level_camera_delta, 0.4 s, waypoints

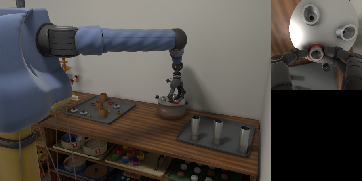R 288 693 1786, 0 100 0, 70 0 72, 44, tips 0 -36 159, 15 30 160, -15 32 160. Base. Camera 823, 0 32 95, 100 1 0

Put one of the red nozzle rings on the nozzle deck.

R500507500500500500485t500505498i500496499m500494497 B500500500
